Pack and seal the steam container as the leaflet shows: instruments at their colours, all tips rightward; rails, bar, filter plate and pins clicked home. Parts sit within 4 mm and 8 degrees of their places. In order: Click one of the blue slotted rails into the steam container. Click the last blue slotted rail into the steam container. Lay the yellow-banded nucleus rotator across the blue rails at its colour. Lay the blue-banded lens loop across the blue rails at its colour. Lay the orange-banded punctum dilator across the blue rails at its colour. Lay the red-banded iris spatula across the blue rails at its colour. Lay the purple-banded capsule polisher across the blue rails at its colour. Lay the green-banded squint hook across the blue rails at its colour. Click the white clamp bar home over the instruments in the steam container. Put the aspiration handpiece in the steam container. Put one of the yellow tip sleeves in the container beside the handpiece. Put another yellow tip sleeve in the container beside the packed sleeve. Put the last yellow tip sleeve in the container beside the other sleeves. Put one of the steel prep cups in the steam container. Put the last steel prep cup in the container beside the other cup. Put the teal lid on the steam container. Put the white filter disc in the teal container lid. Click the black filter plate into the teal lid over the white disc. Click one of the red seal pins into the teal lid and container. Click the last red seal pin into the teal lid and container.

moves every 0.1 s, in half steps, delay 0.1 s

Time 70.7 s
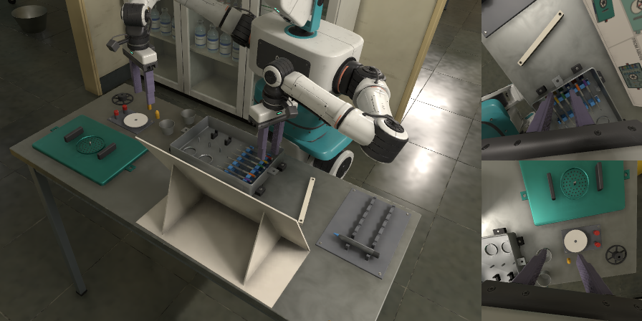C541 R434686532500600500437500577070e444621607 L532695478500600500414500448037e592644436

L550498458500536500500
L552500457499536498500
L550504458499538498500
L545508462499538498500
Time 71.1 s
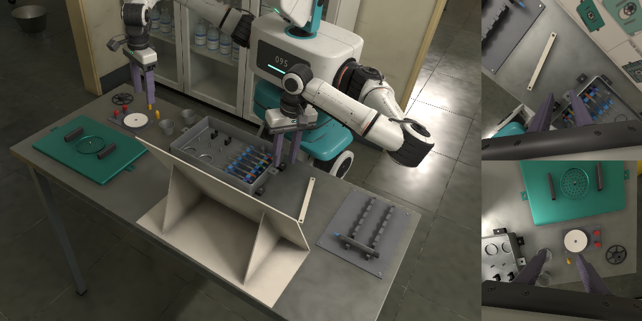C541 R434686532500600500437500577070e444621607 L543694469499600500403500474037e608646435

L542512465499536498500
L536514468500536500500
L533516471500536500500
L529520477499536498500
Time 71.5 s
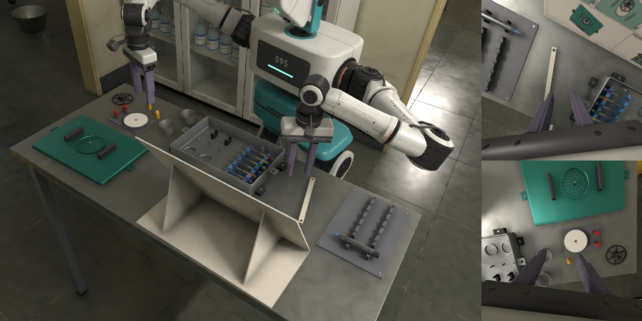C541 R434686532500600500437500577070e444621607 L552697461500600501400500502037e621650438

L525528480499534498500
L525538478498528501500
L520544484498520501500
L512544490
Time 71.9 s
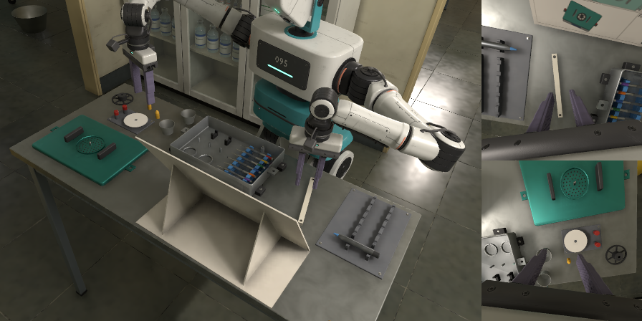C541 R434686532500600500437500577070e444621607 L559704455500600500404500529037e631654441

L505532496
L502514499
L500502500500500500500
hold
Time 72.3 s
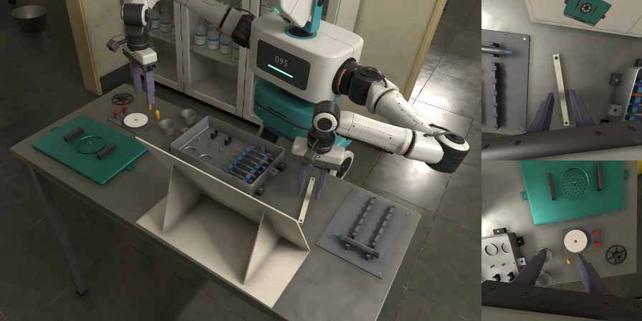C541 R434686532500600500437500577070e444621607 L560710455500600500405500531037e633655442

hold
L500512500
L500524500
L500528500e502500501
L500524500500500500464
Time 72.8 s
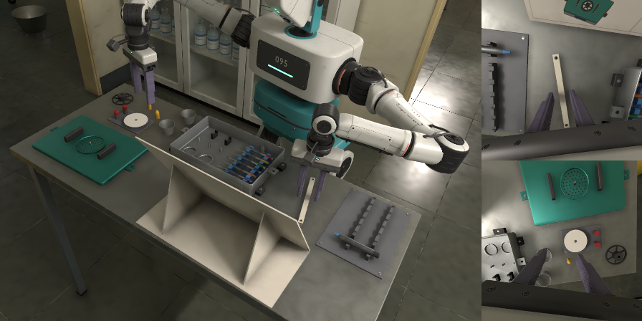C541 R434686532500600500437500577070e444621607 L560712455500600500405500531037e633656442

L500514500
L500506500
L500502500
hold
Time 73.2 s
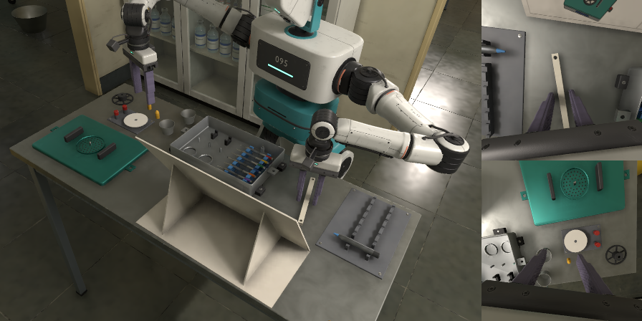C541 R434686532500600500437500577070e444621607 L560716455500600500405500531024e633656442

hold
hold
hold
L500484500
L500464500
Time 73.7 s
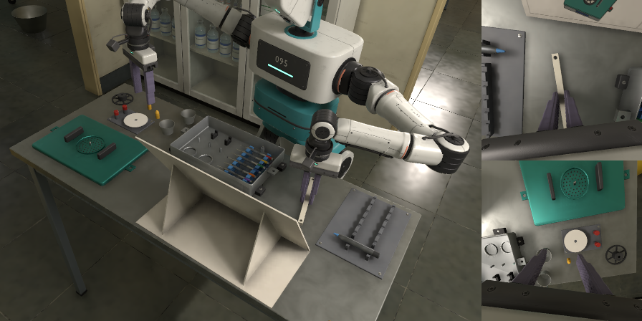C541 R434686532500600500437500577070e444621607 L560716455500600500405500531013e633656442

L500436500
L498414501
L495402504
L488404508
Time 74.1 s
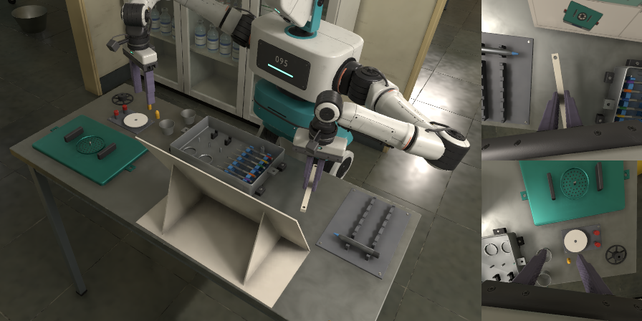C541 R434686532500600500437500577070e444621607 L559700455500600500405500531013e632653441

L466424525500506500500e440464480
L444446542500512500500e423450481
L428472553501514498500e416442485
L421490559502514499500e407456490
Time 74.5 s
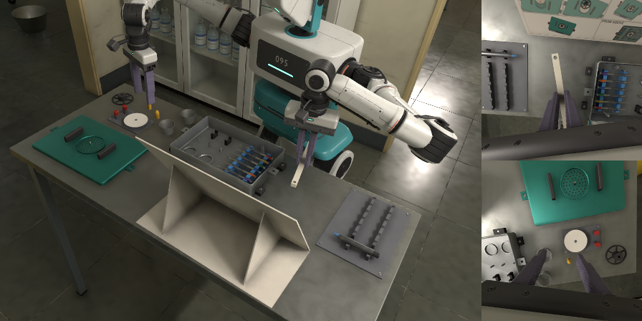C541 R434686532500600500437500577070e444621607 L550685461500600500407500536013e619644438

L420500559501514502500e403470496
L418502560501514502500e400478500
L418500560501514502500e398482507
L420504559501514502500e402486514
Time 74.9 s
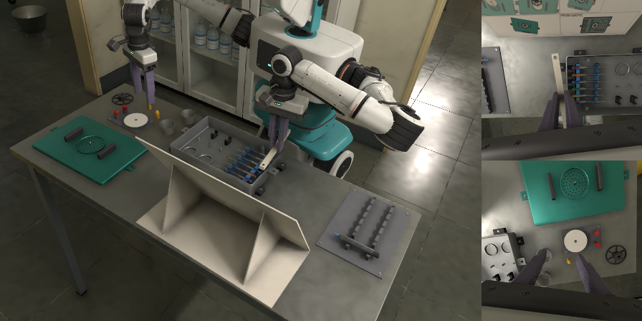C541 R434686532500600500437500577070e444621607 L533684475501600500411501546013e597636437

L427524555501514502500e415500515
L438548545501512502500e431516512
L462572526e461532503
L486586510e488540495
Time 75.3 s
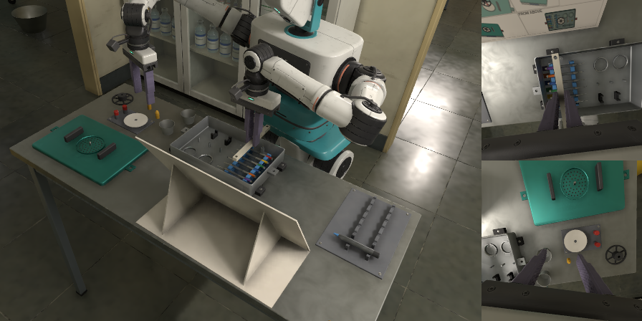C541 R433686532500600500437500577070e444621607 L518692486501600500416501554013e577636440

L499572502
L502546499
L501522498
hold
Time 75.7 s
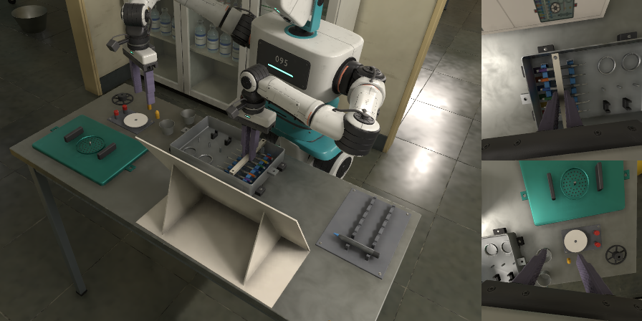C541 R434686532500600500437500577070e444621607 L518705487500600500416500554013e576643440

L500500500
hold
L500502500
L500512500
L500524500500502500500
L500528500
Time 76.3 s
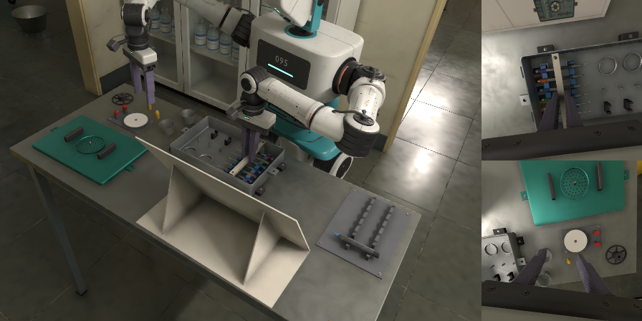C541 R434686532500600500437500577070e444621607 L518707487500600500416500554013e576644439

L500526500
L500520500
hold
hold
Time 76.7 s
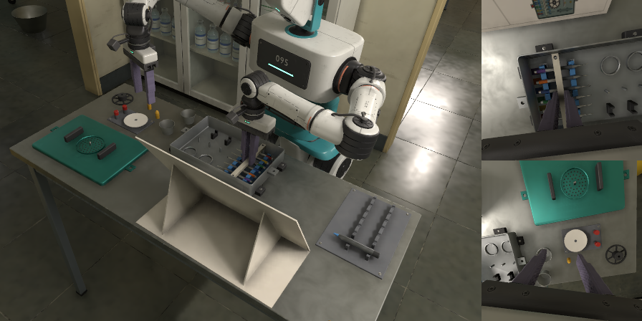C541 R434685532500600500437500577070e444621607 L518709487500600500416500555013e576646439

hold
L500508500
L500498500
L500496500
hold
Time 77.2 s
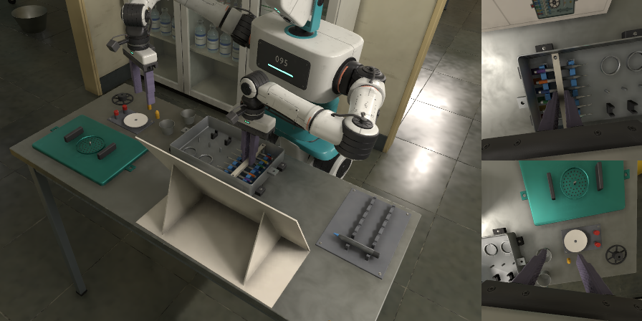C541 R434686532500600500437500577070e444621607 L518709487500600500416500555013e576646439

L500500500
L500502500
L500504500
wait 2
L500504500500500500510
hold
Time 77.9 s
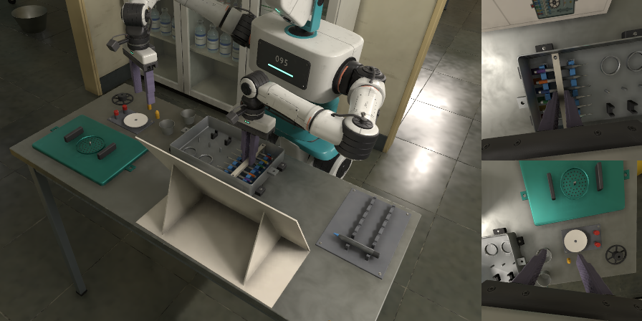C541 R434686532500600500437500577070e444621607 L518709487500600500416500555013e576646439

hold
hold
hold
hold
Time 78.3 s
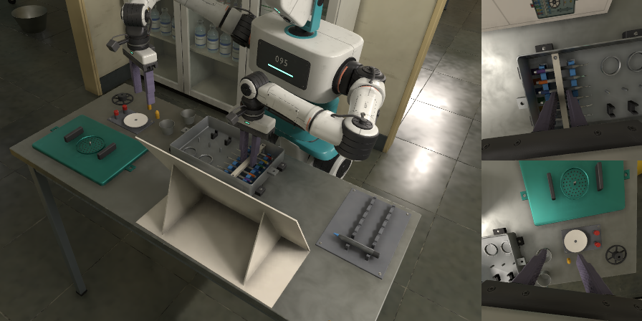C541 R434686532500600500437500577070e444621607 L518710487500600500416500555023e576646439

L500488500
L500470500
L508458491500494500506
L524454476500482500500
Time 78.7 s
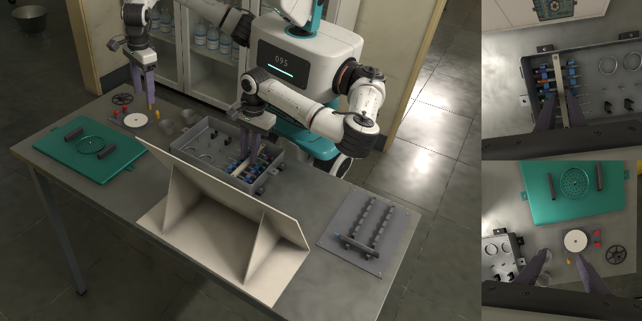C541 R434686532500600500437500577070e444621607 L518704486500600500416500553023e577643439

L539462461500472500500
L548474450500466500500
L555484440500464500500
L565492431500462500500e596502492
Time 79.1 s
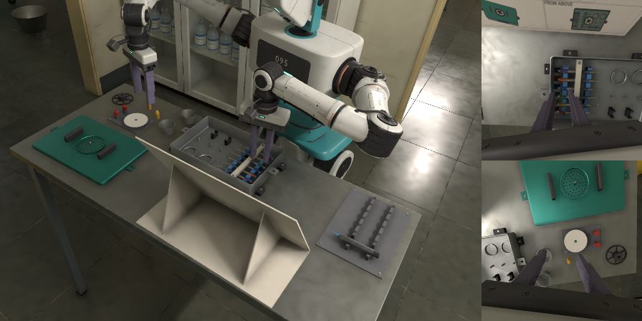C541 R434686532500600500437500577070e444621607 L527698477499600500406499535029e587641437

L567498432499462498500e599502498
L564500435499462498500
L560500436499462498500
L558500437499462498500
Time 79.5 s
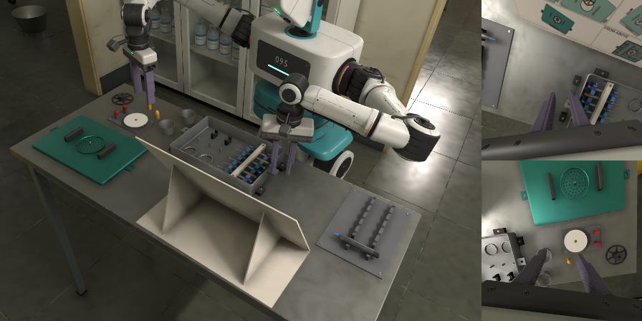C541 R434686532500600500437500577070e444622607 L541697462499600500400499506029e608643436

L559502439499462498500
L559500439500462500500
L561500438500462500500
L560500436499462498500
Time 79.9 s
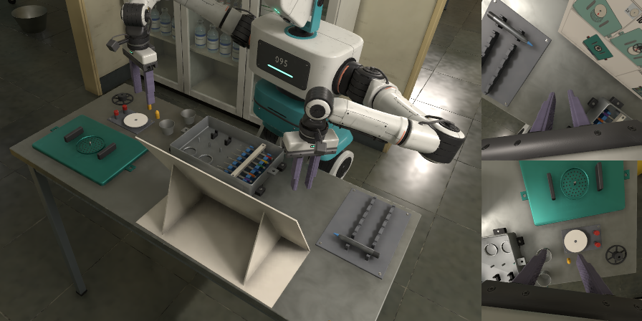C541 R434686532500600500437500577070e444621607 L555697446499600501404499473029e629647441

L558500437499462498500
L559500439498462499500
L560500436498464499500
L564500435500464500500
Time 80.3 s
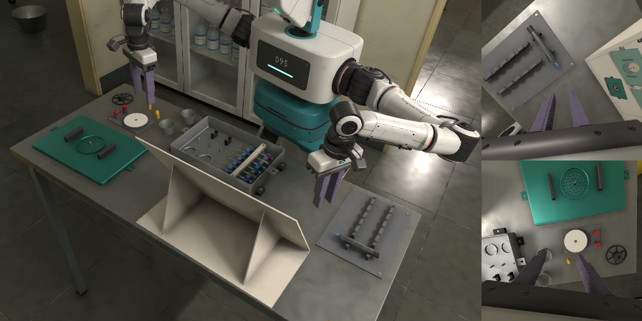C541 R434686532500600500437500577070e444621607 L567697434500600500414500449029e638649444

L566504433500462500500
L564506433499462498500
L557510439499462498500
L546516451498462499500
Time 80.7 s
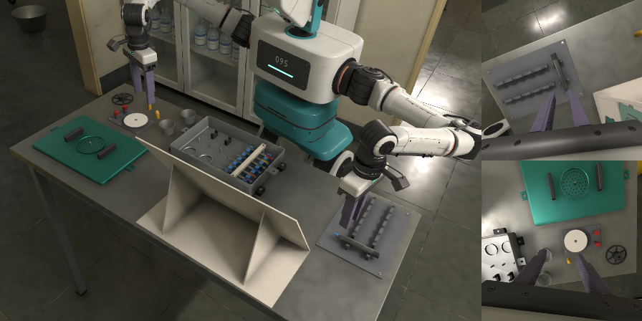C541 R434686532500600500437500577070e444621607 L581698419500600501432501427029e646651449

L535524464498472499500
L522530477498486501500
L512526486
hold
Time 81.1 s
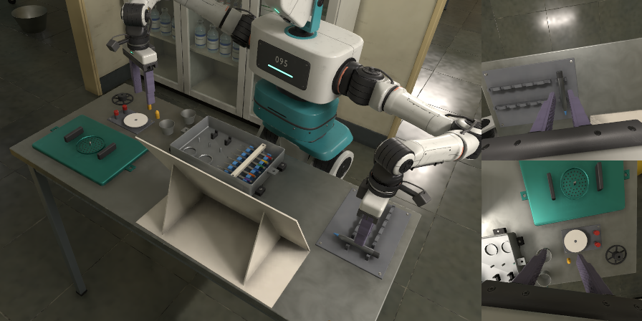C541 R434686532500600500437500577070e444621607 L588704412500600500446500416029e649652452

L500502500499500498500
hold
hold
L498512501
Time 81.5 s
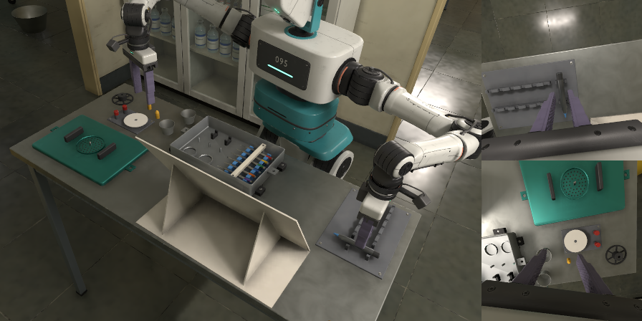C541 R434686532500600500437500577070e444621607 L588705412500600500446500416029e649653452

L498526501
L500532500
L500528500500500500471
L500518500
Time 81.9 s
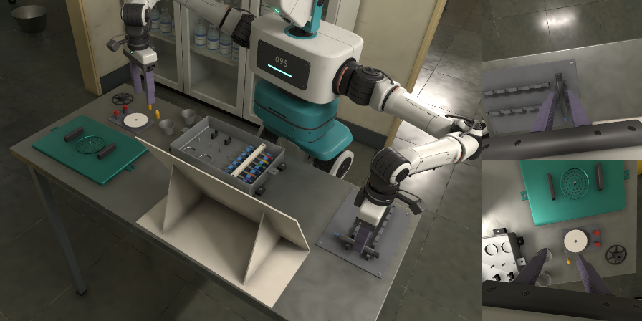C541 R434686532500600500437500577070e444621607 L588710412500600500446500416029e649653452

L500508500
hold
hold
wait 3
L500482500
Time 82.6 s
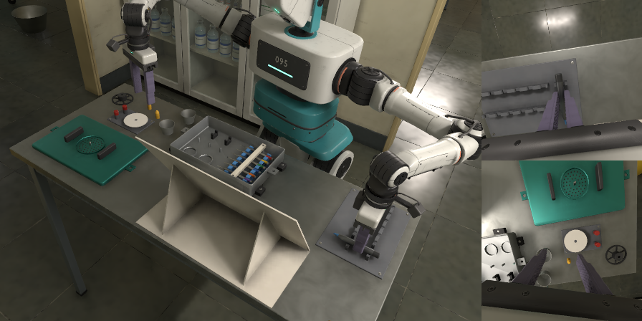C541 R434686532500600500437500577070e444621607 L587712412500600500446500416014e650653453

L497460503
L481438520
L463430542e481486487
L445448562e476484484
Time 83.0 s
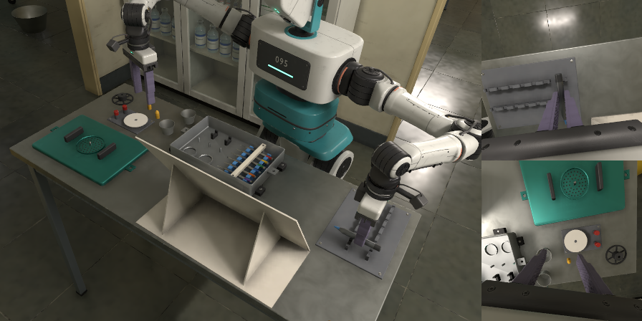C541 R434686532500600500437500577070e444621607 L586704414500600500446500416014e649653452

L433472576e473486481
L428490582e466486477
L427496584
L427500584
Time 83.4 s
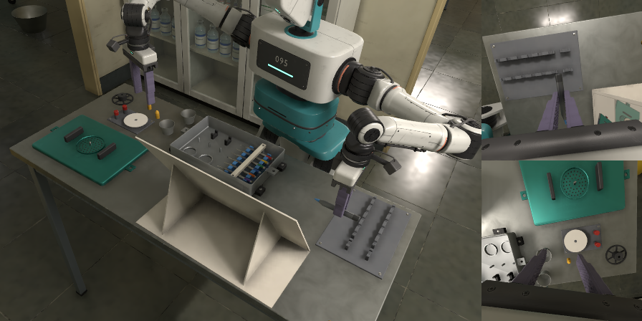C541 R434686532500600500437500577070e444621607 L572696429501600499446500416014e642649447

L426502582
L425502585
L425500585e427478472
L427500584e420474476
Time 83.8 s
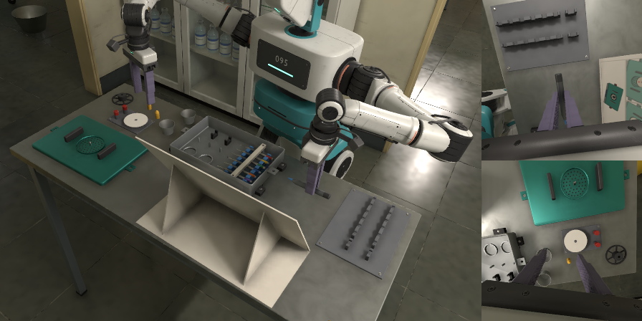C541 R434686532500600500437500577070e444621607 L557696448501600499446500416014e629646440

L427500584e408478479
L426500582e400476486
L424500583
L424498583
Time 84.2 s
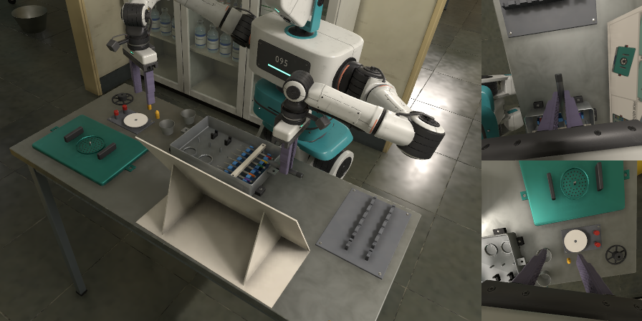C541 R434686532500600500437500577070e444621607 L541696467501600500446500416014e608640436

L427500584
L427500584
L426500582
L426498582e399480538
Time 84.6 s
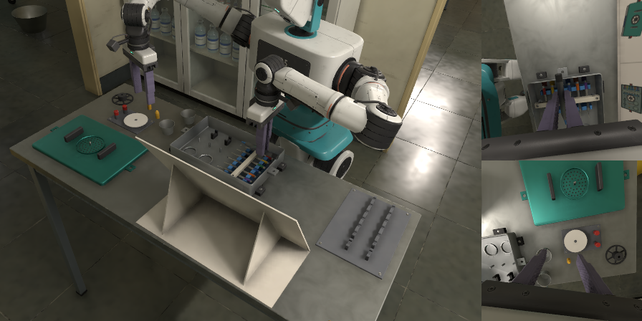C541 R434686532500600500437500577070e444621607 L525696486501600500446501416014e582636439

L426500582e402480548
L426502582
L426510582
L431526577
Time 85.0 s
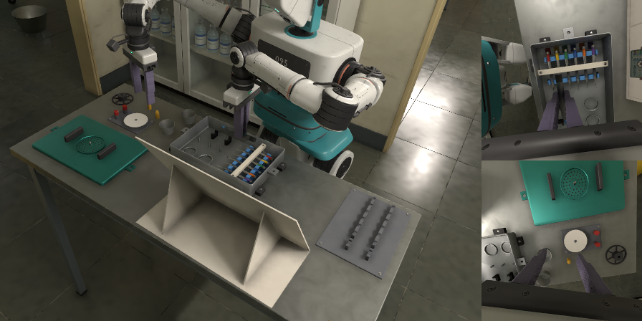C541 R434686532500600500437500577070e444621607 L509696504501600500446501416014e560632450

L440542566
L460546541
L480542516
L493524504
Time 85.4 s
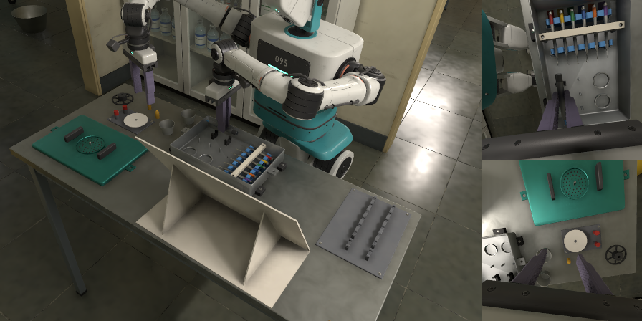C541 R433686532500600500437500577070e444621607 L497704519502600500446501416014e545635461

hold
hold
L499500498
hold
hold
